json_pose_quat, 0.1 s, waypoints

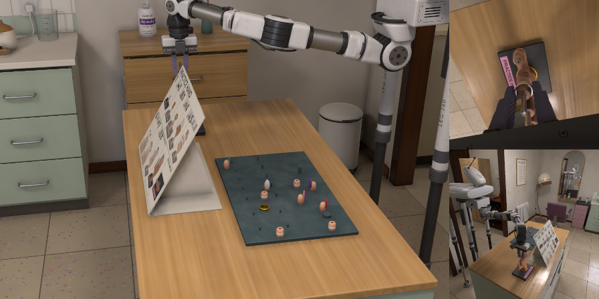R 804 -353 188, 0 0 -100, -99 17 1, 24. Base. Camera 1308 1527 825, -30 -85 -43, -94 33 0
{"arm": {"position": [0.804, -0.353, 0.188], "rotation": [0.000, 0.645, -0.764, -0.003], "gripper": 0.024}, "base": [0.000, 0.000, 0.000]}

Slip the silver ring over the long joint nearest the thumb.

{"arm": {"position": [0.804, -0.353, 0.178], "rotation": [-0.004, 0.645, -0.764, -0.005], "gripper": 0.000}}
